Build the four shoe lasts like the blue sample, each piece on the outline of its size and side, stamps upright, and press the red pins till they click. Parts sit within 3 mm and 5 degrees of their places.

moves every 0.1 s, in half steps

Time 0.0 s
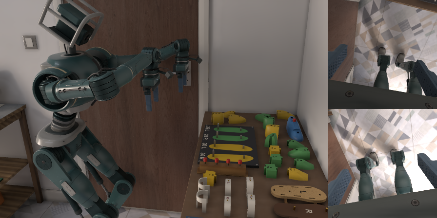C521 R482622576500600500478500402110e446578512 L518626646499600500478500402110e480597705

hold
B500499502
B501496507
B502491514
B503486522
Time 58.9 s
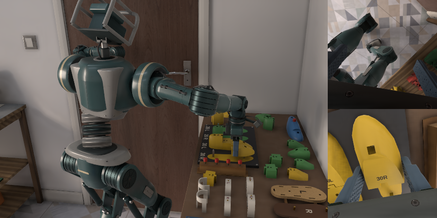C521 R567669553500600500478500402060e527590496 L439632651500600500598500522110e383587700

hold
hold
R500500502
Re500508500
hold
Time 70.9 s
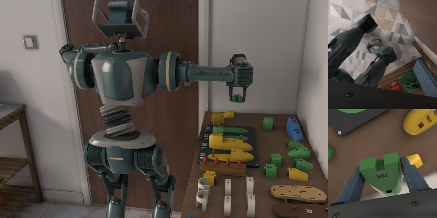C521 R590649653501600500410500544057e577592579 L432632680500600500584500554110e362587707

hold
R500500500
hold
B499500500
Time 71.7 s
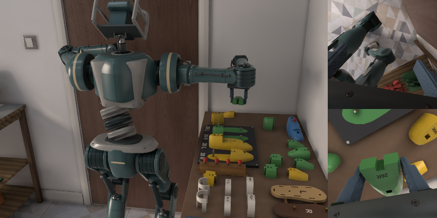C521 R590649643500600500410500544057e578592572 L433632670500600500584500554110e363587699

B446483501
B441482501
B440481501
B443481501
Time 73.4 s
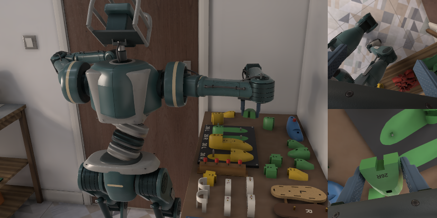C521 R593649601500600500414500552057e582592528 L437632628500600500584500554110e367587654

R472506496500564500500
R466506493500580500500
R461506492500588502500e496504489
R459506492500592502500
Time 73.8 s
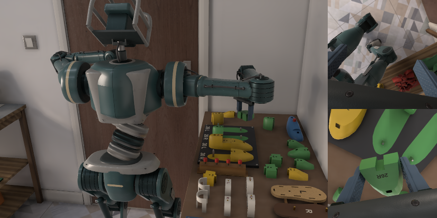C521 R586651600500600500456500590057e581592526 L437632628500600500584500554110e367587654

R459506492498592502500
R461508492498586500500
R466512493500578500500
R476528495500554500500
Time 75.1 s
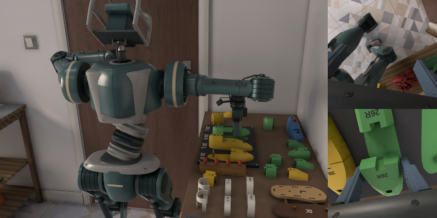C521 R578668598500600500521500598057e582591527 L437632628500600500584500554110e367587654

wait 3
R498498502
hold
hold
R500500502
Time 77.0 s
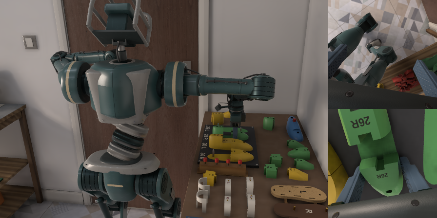C521 R577676600501600500521500598057e584592532 L437632628500600500584500554110e367587654

hold
hold
hold
R500500500
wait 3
R500500500500500500511
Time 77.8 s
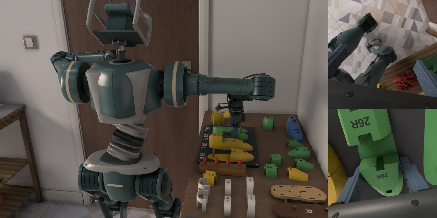C521 R577676600501600500521500598057e584592532 L437632628500600500584500554110e367587654

hold
hold
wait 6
R502500498
hold
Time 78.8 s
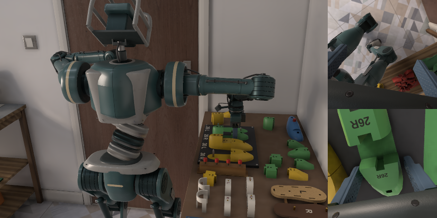C521 R577676600501600500521500598068e584592532 L437632628500600500584500554110e367587654

hold
hold
R500488502
R500470502
R500436502
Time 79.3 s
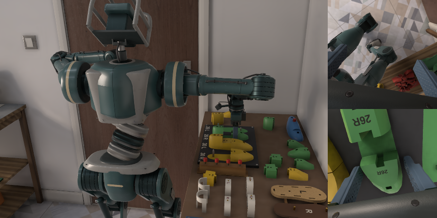C521 R577673600501600500521500598068e584592531 L437632628500600500584500554110e367587654

R500410500
R507406505500502500500
R517420513500504500493
R547452529500508500500
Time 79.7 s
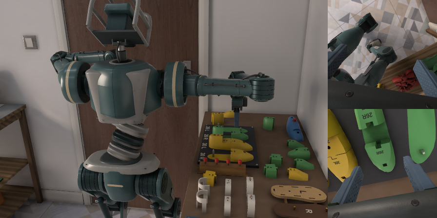C521 R579655601501600500523500597063e582591528 L437632628500600500584500554110e367587654

R578480547500514500500
R601498560500518502500
R610500564500520502500
R615500567500520500500
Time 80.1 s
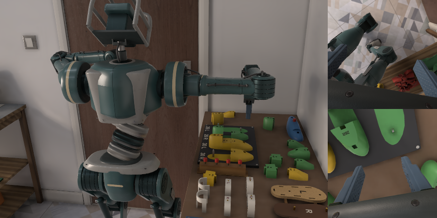C521 R598653612500600500534500594061e586593539 L437632628500600500584500554110e367587654

R617500569500520498500
R615506567500520498500
R606512563502518500500
R582528550502514500500
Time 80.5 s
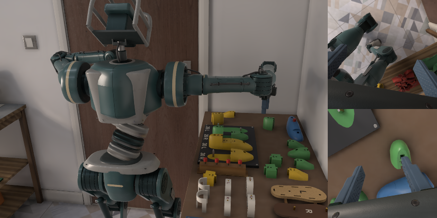C521 R621653625499600500547500588061e589596559 L437632628500600500584500554110e367587654

R554540533500510498500e499508562
R528538515
R511524506502502498500
hold
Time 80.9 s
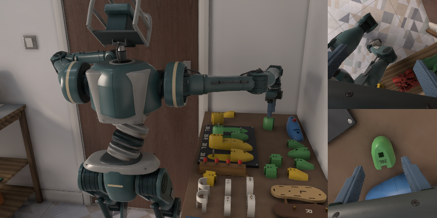C521 R629660630500600500551500586061e589598568 L437632628500600500584500554110e367587654

hold
hold
hold
R500502500
hold
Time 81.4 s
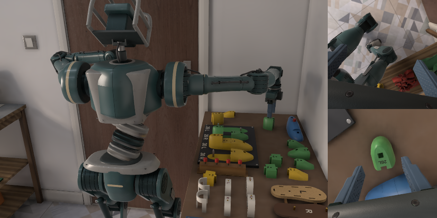C521 R629661630500600500551500586061e589598567 L437632628500600500584500554110e367587654

hold
hold
R502514500498500498500
R504530499
R504548499
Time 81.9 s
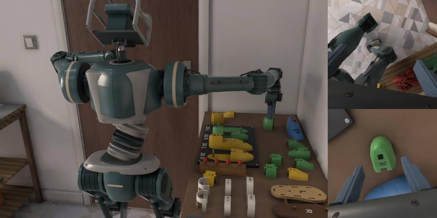C521 R629664630501600499551500586061e589598568 L437632628500600500584500554110e367587654

R502556500
R500558500
R500554500
R500542498
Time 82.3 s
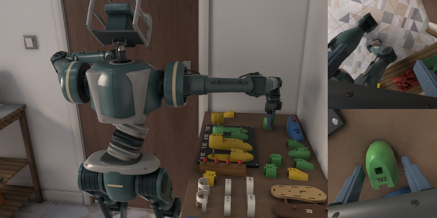C521 R630675630501600499551501586061e589602571 L437632628500600500584500554110e367587654

R500528500
R500514500
hold
hold
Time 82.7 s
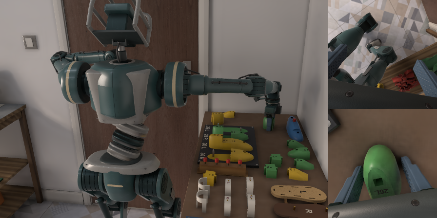C521 R630679629501600499551500586061e588603572 L437632628500600500584500554110e367587654

R500498500500500500474
hold
hold
hold
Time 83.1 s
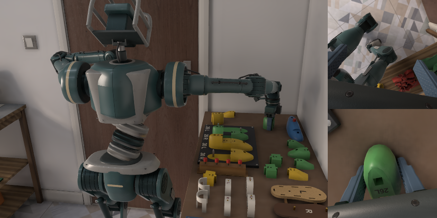C521 R630679629501600499551500586049e588603572 L437632628500600500584500554110e367587654

hold
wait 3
R500488500
R500470500
R500438500
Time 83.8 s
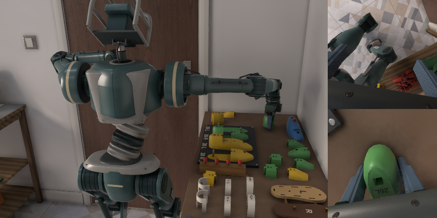C521 R630675629501600499551500586049e589602571 L437632628500600500584500554110e367587654

R500410500
R500396500
R494400499500498500500
R473430498500496500500
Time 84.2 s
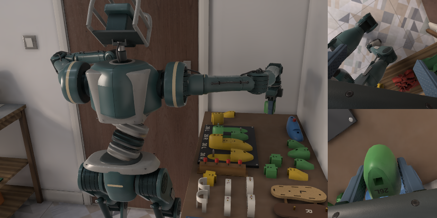C521 R629655629501600499550500587049e589597567 L437632628500600500584500554110e367587654

R446460497500492500500
R413484496500488500500
R389494495500484500500
R374500494498482502500
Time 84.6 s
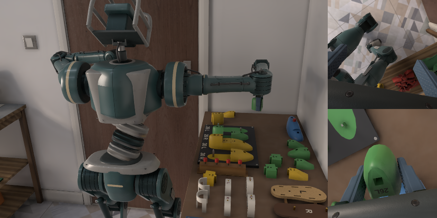C521 R610652629502600500542499591049e589596558 L437632628500600500584500554110e367587654

R370502493498482502500
R370502493500482502500
R370502493500480502500
R372502495499480504500
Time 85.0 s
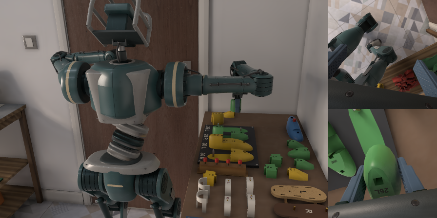C521 R583652628502600500529500596049e589595554 L437632628500600500584500554110e367587654

R382506495499484504500
R407520495500488502500
R436536497500492502500
R467552501e503504514
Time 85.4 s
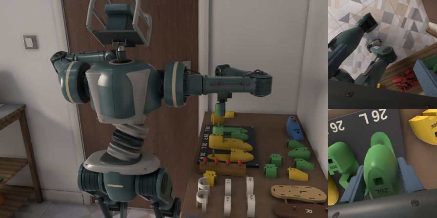C521 R566657627500600500522500598049e589596557 L437632628500600500584500554110e367587654

R488560501500498500500e503502512
R498544500500498500500
R500526500
hold
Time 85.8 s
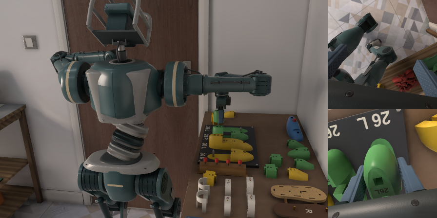C521 R565665627500600500520500598049e589597559 L437632628500600500584500554110e367587654

hold
hold
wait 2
R502506500
R502514502
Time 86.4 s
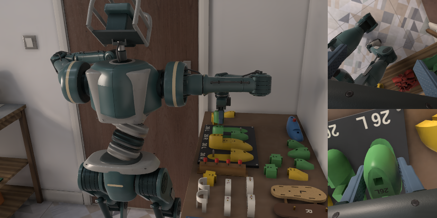C521 R565666627500600500521500598049e589597559 L437632628500600500584500554110e367587654

R502518500
R500518500
R500522500
R498528500
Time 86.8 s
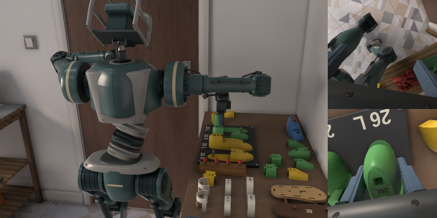C521 R565671627500600500521500598049e589598559 L437632628500600500584500554110e367587654

R498530500
R498528500500500498500
R498522500
R498516500
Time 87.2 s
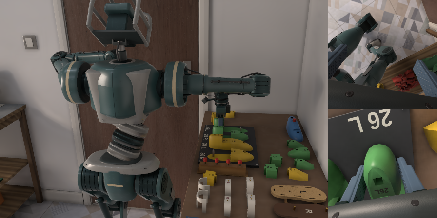C521 R565676627501600499521500598049e589599561 L437632628500600500584500554110e367587654

R498508500
hold
hold
R500500500
hold
hold
hold
R500500500500500500510
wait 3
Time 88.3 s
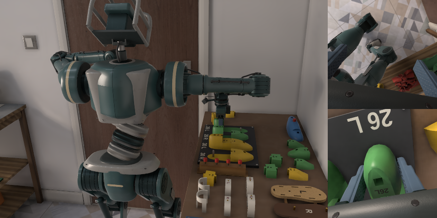C521 R565676627501600499521500598051e589599561 L437632628500600500584500554110e367587654

hold
hold
hold
hold
R500488500
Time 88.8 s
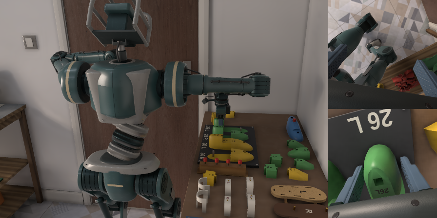C521 R565676627501600499521500598059e589599561 L437632628500600500584500554110e367587654

R500472500
R498440500
R500412498500498500500
R505404497500494500500
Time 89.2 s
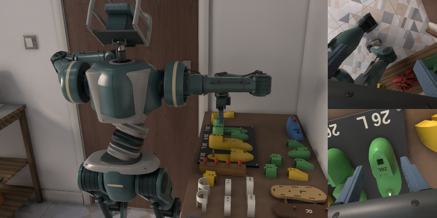C521 R565662627501600500520500598059e589597559 L437632628500600500584500554110e367587654

R512418489500488500511
R529450473500466502500
R548478457500444500500
R564496443500426500500
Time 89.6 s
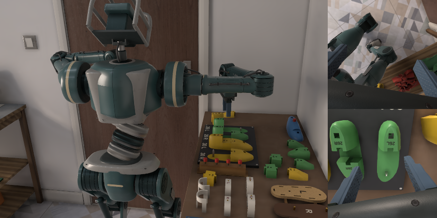C521 R572653620501600500491500600070e589594550 L437632628500600500584500554110e367587654

R570500436500414500500
R576500433500410500500
R576500433500410500500e479494429
R576502433500410500500
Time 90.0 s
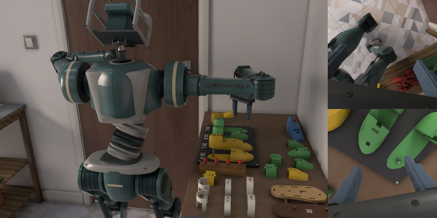C521 R588653606500600501433500575070e585592534 L437632628500600500584500554110e367587654

R576502433500408500500
R574500433500408498500
R576500433500408498500e479496458
R576500433500408498500e480502463
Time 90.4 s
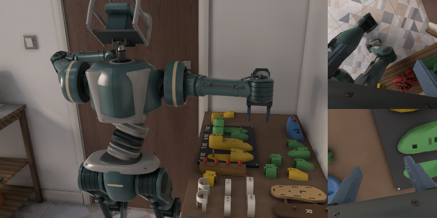C521 R603653592500600500402500519070e580591523 L437632628500600500584500554110e367586654

R574500433500410500500
R574500433500410500500
R574500435500408498500
R576500433500408498500e491500488
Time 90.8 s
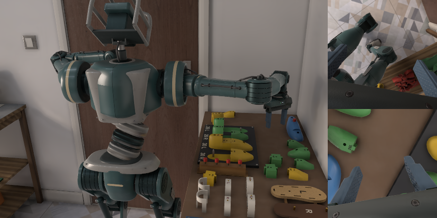C521 R618653578500600500411500455070e576590518 L437632628500600500584500554110e367586654

R576500433500408498500e494506491
R574504433500410500500e500510498
R574512435500410500500
R569528438500416498500
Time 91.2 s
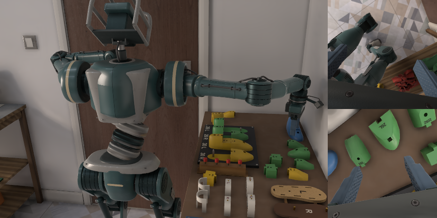C521 R634655564499600500455500411070e576591518 L437632628500600500584500554110e367586654

R560538446500426498500
R541534463500448498500
R522522481500470498500
R509510492
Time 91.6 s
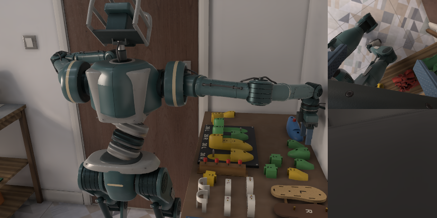C521 R641661557500600500486500401070e578592520 L437632628500600500584500554110e367586654

R502502500500496500500
hold
R500500500
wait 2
R497522497e502510500
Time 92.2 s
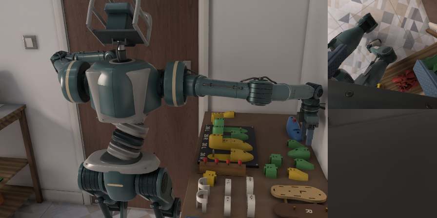C521 R641661557500600500486500401070e578592520 L437632628500600500584500554110e367586654

R497542495498500500500e500510502
R499552496e503510505
R500552498e508506509
R500550500e506508511
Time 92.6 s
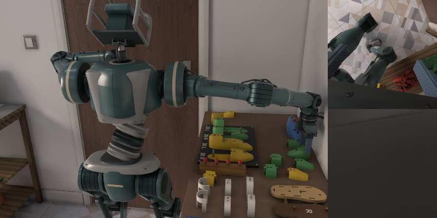C521 R641672556499600499487499401070e579594522 L437632628500600500584500554110e367587654

R500544500e506508511 Le500500500
R500534500e502508508
R502522500500502498500
R500512500
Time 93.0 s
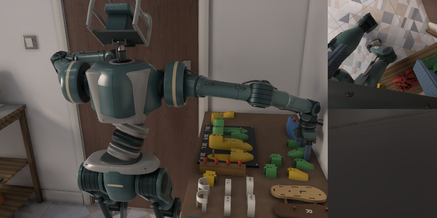C521 R641679556500600499486499401070e580596524 L437632628500600500584500554110e367586654

R500504500500500500500
hold
R500500502500500500475
hold
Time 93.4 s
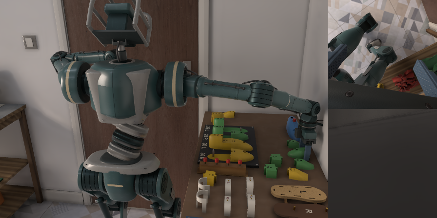C521 R641679556500600499486499401062e580596524 L437632628500600500584500554110e367587654

hold
hold
hold
hold
R500486500
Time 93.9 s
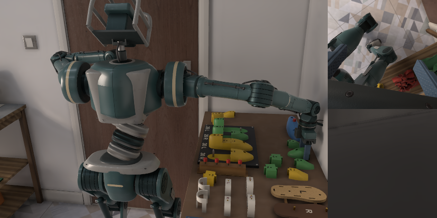C521 R641679556500600499486499401057e580596524 L437632628500600500584500554110e367587654

R500468500
R498436498
R498410498
R495398503500504502500
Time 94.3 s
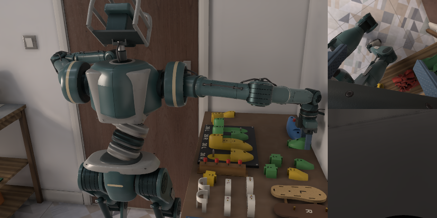C521 R641664556500600499486499401057e578593521 L437632628500600500584500554110e367586654

R490404510500514502500e491488486
R477434525500534500500e494494489
R464466541500556500500e494496491
R451490556500574502500e497494497
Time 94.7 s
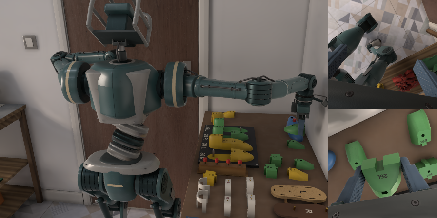C521 R635652562500600499458499409057e576591518 L437632628500600500584500554110e367587654

R446498563500586502500e500498500
R441500566500592500500
R441500566502592500500
R441500566502592500500
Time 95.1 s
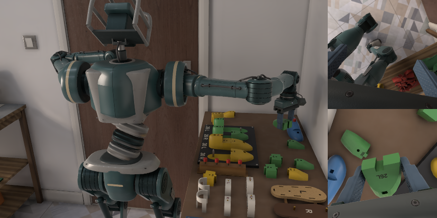C521 R623652576500600500412500453057e577590518 L437632628500600500584500554110e367586654

R441500566500592502500e509502514
R441500568500592502500e512506520
R443500566500590500500e516508525
R443500566500590500500
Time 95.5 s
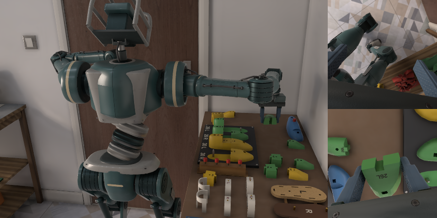C521 R611652590500600500401501516057e579591522 L437632628500600500584500554110e367586654

R443500566500592500500
R443500566500592502500
R441498566500592500500
R441500566500592500500
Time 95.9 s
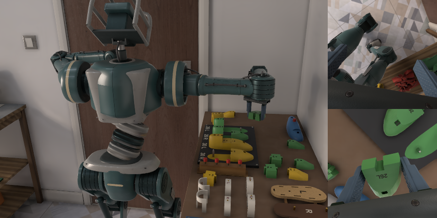C521 R599652604501600500431501573057e583591530 L437632628500600500584500554110e367586654

R441500566500592500500
R441500566500592502500
R442500564500590500500
R447504558500584500500
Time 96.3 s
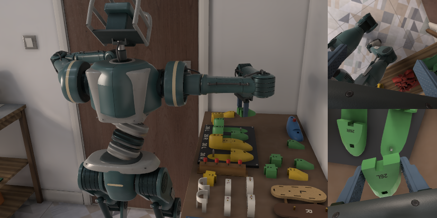C521 R587653617501600499489501599057e587592542 L437632628500600500584500554110e367586654

R456512550500572500500
R472534533502546500500
R487556517502524500500
R495570505
